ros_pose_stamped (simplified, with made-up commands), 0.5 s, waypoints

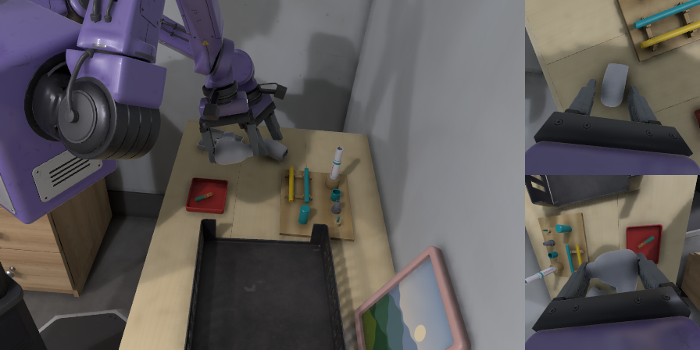R 395 -198 897, -2 -28 -96, -63 75 -21, 82. L 577 -174 802, 12 -45 -89, -99 -4 -11, 58. Base. Camera -225 -663 1517, 64 40 -66, 58 -81 7
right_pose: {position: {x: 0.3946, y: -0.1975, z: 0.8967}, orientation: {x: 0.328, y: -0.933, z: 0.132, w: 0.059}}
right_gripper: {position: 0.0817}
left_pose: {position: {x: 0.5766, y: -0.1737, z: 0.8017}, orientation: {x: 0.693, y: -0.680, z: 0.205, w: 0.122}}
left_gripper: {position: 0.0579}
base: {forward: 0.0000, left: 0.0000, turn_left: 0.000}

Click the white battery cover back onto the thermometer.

right_pose: {position: {x: 0.3945, y: -0.1975, z: 0.8970}, orientation: {x: 0.328, y: -0.933, z: 0.131, w: 0.059}}
right_gripper: {position: 0.0717}
left_pose: {position: {x: 0.5767, y: -0.1744, z: 0.7946}, orientation: {x: 0.694, y: -0.679, z: 0.205, w: 0.123}}
left_gripper: {position: 0.0179}
